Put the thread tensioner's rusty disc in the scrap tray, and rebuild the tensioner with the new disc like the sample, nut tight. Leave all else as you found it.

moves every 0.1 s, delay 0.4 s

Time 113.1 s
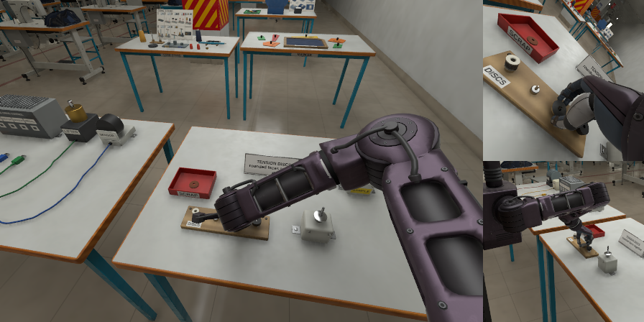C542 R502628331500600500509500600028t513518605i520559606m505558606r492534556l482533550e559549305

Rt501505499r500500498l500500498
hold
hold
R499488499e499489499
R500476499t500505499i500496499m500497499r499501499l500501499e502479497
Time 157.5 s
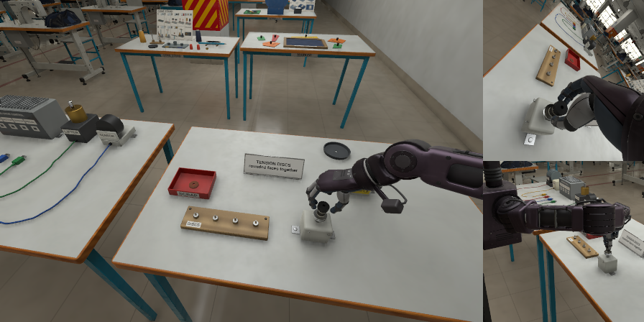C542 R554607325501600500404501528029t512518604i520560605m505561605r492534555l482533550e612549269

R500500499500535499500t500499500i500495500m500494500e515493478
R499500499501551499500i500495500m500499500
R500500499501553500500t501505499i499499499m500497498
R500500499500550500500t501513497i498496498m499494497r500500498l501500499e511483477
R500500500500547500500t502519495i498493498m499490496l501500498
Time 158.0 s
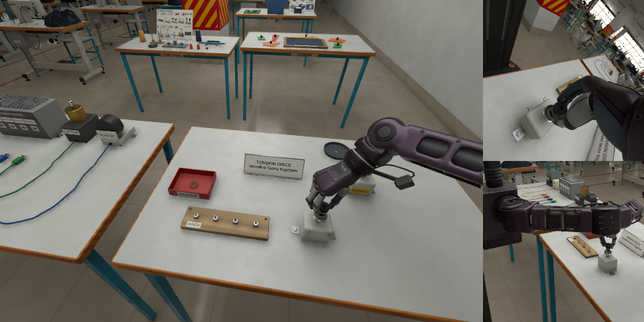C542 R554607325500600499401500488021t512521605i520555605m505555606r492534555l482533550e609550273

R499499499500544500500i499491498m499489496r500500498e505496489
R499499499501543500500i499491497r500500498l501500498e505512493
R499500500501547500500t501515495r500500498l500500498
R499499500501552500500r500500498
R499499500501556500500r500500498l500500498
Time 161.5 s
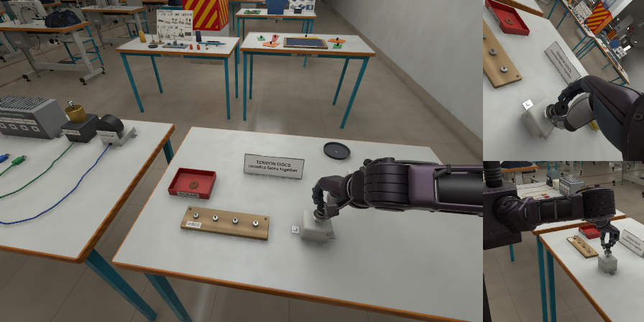C542 R554607325501600499465501594029t512519604i520560605m506561605r491534555l482533550e611537265

R500500499500456500500
R499500499500451500500
R498499499500446500500
R497499499500447501500t500504501i500496501m500495500
R497499500500463501500
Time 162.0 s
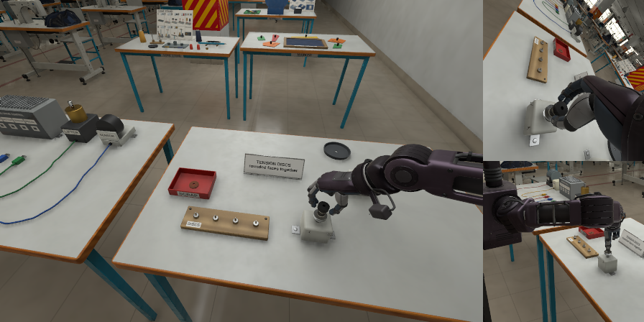C542 R554607325500600499414501551029t512519604i520560605m506561605r491534555l482533550e613546266

R499500499500488500500t500504500i500495500m500494500
R500500499500521499500t500500499i500493500m500494500
R500500498501545499500i500493500m500494500e520491470
R500499499501553499500t501506499i500497499m499497499
R500500499501552500500t502514497i499496498m499494497r500501498l500500498
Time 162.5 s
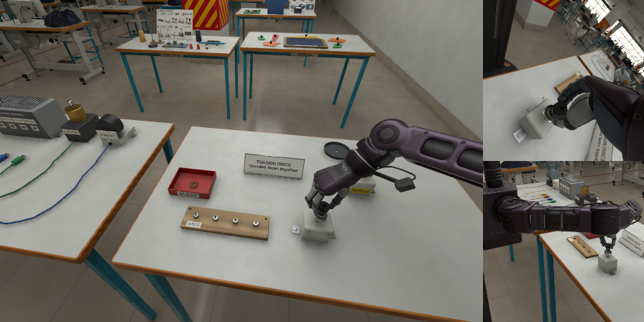C542 R554607325500600500403500478023t513521605i520557606m506557605r491534555l482533550e607551276

R500500500500548500500t502519495i498492496m499491495r500500497
R499500499500544501500i498490496m500490495
R499500499500542500500r500500498l501500498e504504493
R499500499500545500500t501516495r500500498
R500500500501550500500r500500498l501500498
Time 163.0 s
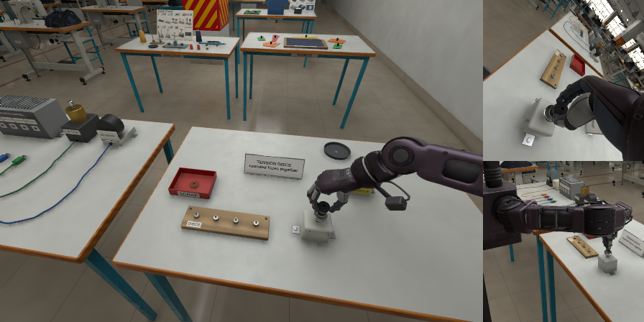C542 R554607325501600500413501550019t513523604i520554606m505556606r491534554l482533549e614546264

R499499500501554500500r500500498l500500498
R499499500501558500500e481497531
R499499500500560500500r500500498l500500498e469481541
R498500499500560500500e451456547
R499500499500560499500e437438544
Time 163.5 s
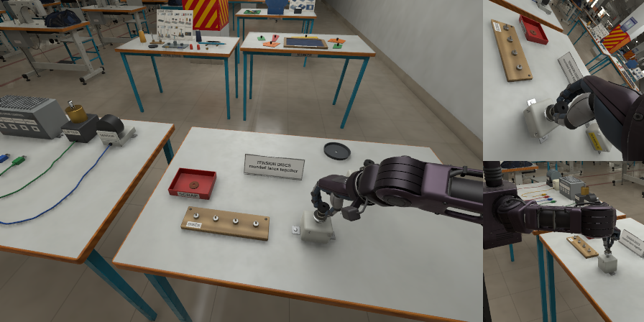C542 R554608325500600499474501597018t512524604i520554605m506556605r492534551l482533546e614548266

R500499499500560499500r500501498l500501499e430443536
R501499498500561499500e433459527
R500499498500560499500i498491498m499490497r500501499e443475520
R500499498500548499500t500507498i499496499m500495498e459487513
R499498498500529500500t499500500i500500499m500501500r500499501l500499501
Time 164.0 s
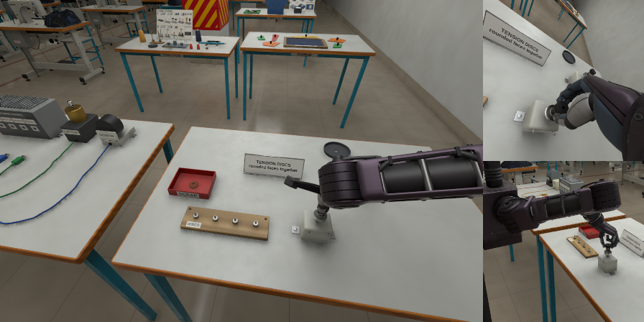C542 R554607325499600500569501572018t512524604i520554605m506556605r492533549l482533544e588527287

R499499498500498500500t499498500i500502500m500503500e487488498
R499499498500467500500t500496500i500504500m500505500e500483490
R499499498500447500500m500504500
R499499498500441500500e540499480
R499500499500440500500i500502500r500500503l501500501e559517476
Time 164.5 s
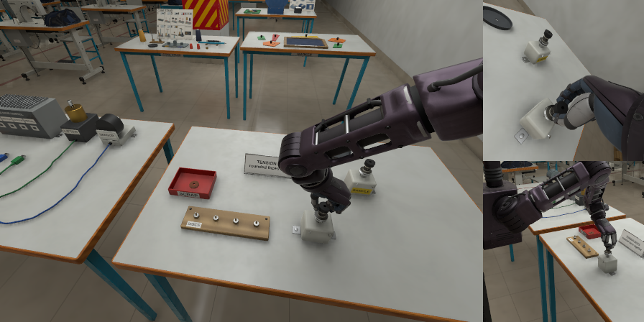C542 R555607325500600500600500503021t512522604i521555605m506557606r492534548l482534544e571519292

R498500499500440501500l501500503e573535469
R499500500500440501500t500499500l501499503e575546461
R500500500500440500500r500501503e565549456
R500500500501443500500r500501503l500499502e549542458
R500500500501448500500
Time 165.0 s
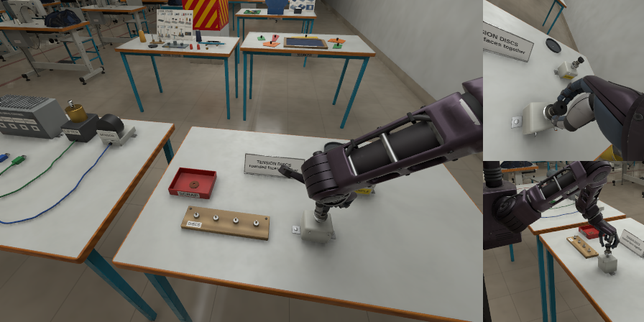C542 R554607325500600499558501581028t512519604i520559605m506561606r492533550l482533545e592522282

R499499499500452501500r500500502
R499499500500457501500l500500501e504495490
R500499501501462501500e504506495
R500499502501464500500i499501500l500501501e507521498
R500500501500461500500e507533502
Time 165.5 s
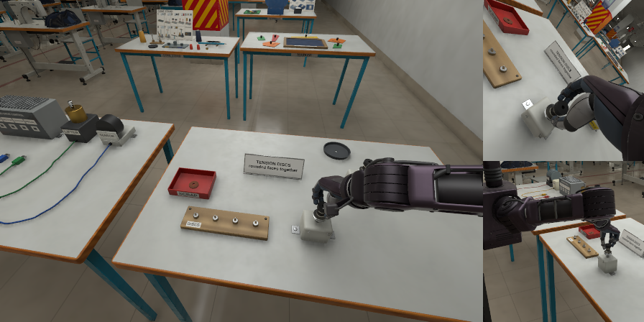C542 R554608325501600499466501594029t512518604i520560605m506561606r492534554l482532549e611536266

R499500499500456500500
R498500498500451501500
R497499499500446501500
R498499500500448501500t500504500i500495500m500494499
R498499500500462500500
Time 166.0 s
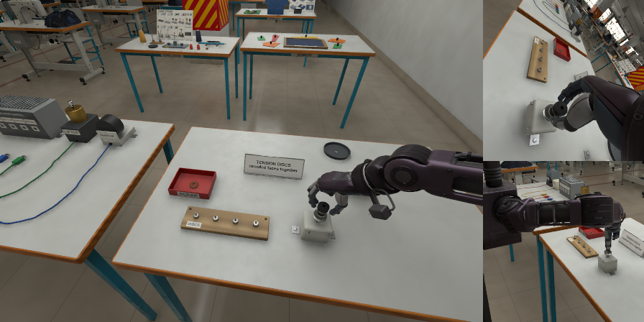C542 R554607325501600500414501552030t512518604i520561605m506561606r492534555l482533550e613546266

R499499499500487500500m500495500
R499500498501520499500t500499500i500495500m500496500
R500500498501545499500i500495500m500496500e520492470
R500499498500554499500i500499500m500499500
R500499500500552500500t501507499i500497499m499496499l500500499
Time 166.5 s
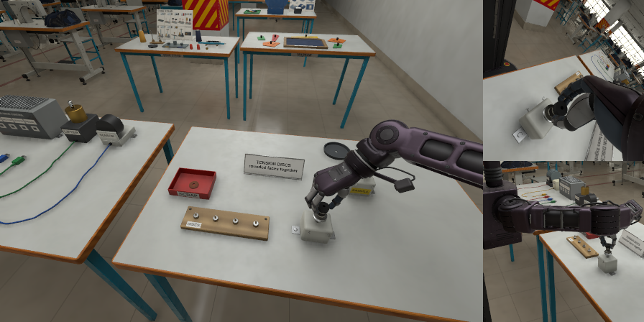C542 R554607325500600500403500478023t512521604i520557605m506556605r492534555l482533550e607551276

R500500501501548500500t501514497i499494498m499492497r500500498l500500498e508483481
R499500500501544500500t502518495i499492497m499490495l501500498e506489486
R499500499501542500500t501515496m500490496r500500497l501500498e505503491
R499500499500545500500t501516495i498491497m500489496l501501498e503512498
R500499500500550500500r500500498
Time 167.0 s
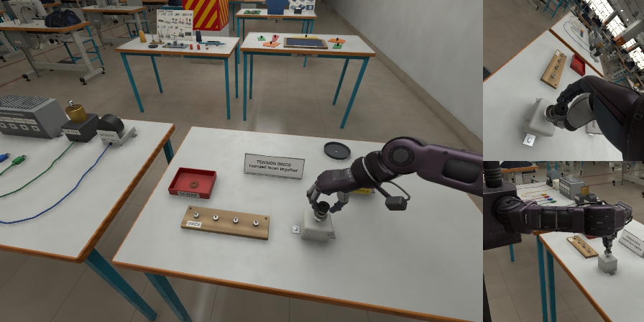C542 R554607325501600499413501549021t513522604i520555605m505556606r492534555l482533550e614545265

R499499500501554500500r500500498l500500498
R499499500501558500500t501515496r500500498l500500498e482496531
R499499499501559500500e469480541
R498500499500559500500r500500498l500500498e453455546
R499500499500560499500e437439544
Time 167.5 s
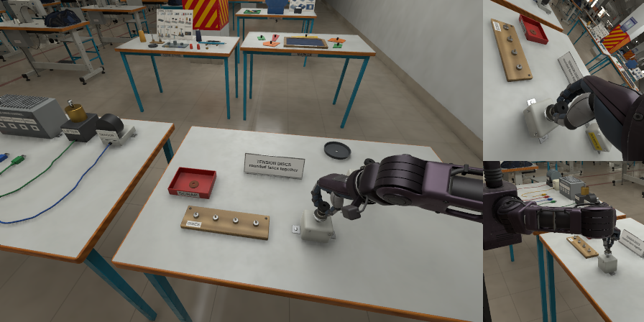C542 R554607325501600499475501597018t513524604i520554605m506556606r492534552l483534546e613547266

R500499498500561499500e429442536
R501499498500561499500r500501499l500501499e433458527
R501499498500560499500e443475520
R500499498500549500500t500507498i500496499m500495498e458487514
R499499498500529500500t499500500i500501500m500501500r500499501l500499500
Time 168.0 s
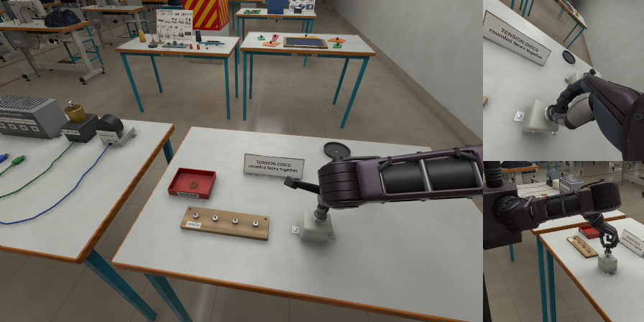C542 R554607325499600500569501572018t512524604i520554605m506556606r492534549l482534544e588528287

R499499498500513500500t499498500i500503500m500503500
Rt500496500i499505500m500505500e495499501
hold
hold
Rt500499500i500501500r500500502l500500502
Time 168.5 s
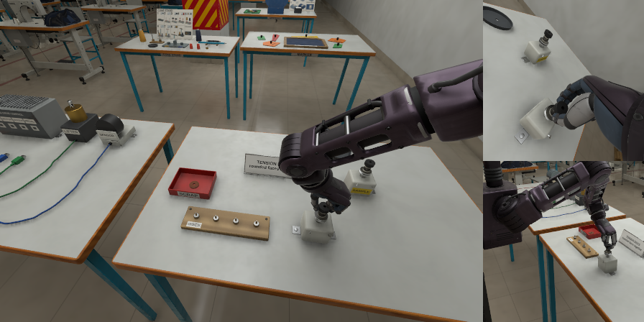C542 R555607325500600500600500504020t513522604i520555605m506556606r492534548l482534543e572521292

R499499499500495500500r500500503l500500503e499496498
R499499499500475500500i501501500m500500499l500500505e499485492
R499499499500454500500
R499499498500442500500r499500504l501500503e530492482
R499500498500441500500r500500502e551508478
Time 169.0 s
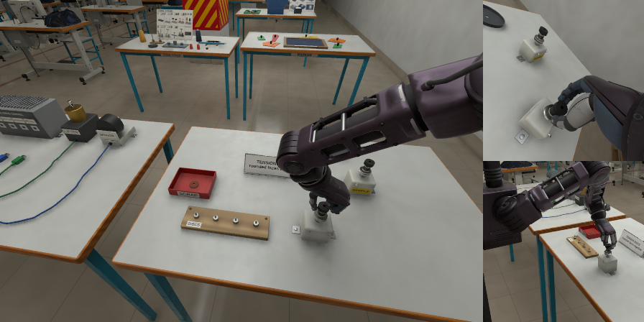C542 R554607325500600500600500501029t513519604i519560605m506561606r492533550l482533544e570520293

R499500499500441501500r500500502l500500501e567526472
R499500500500440501500r500501501e574541464
R499499500501441500500e570547458
R499499500501441500500l500500501e556547457
R500499500500445500500e538531463
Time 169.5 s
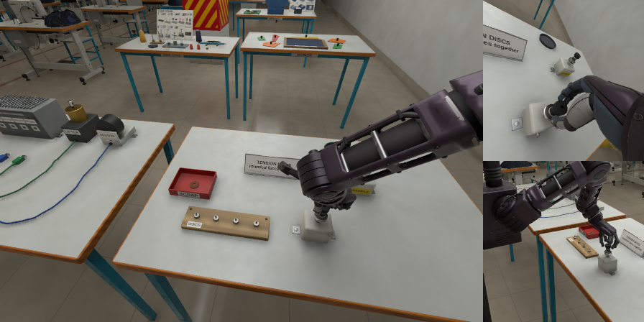C542 R554607325500600499566500575029t513518604i520560605m506561605r492533554l482533549e588520283

R501500500500448501500
R500499500500454501500
R500499501501461501500e503500494
R499499502501464500500e505514498
R499500501501463500500e507528500
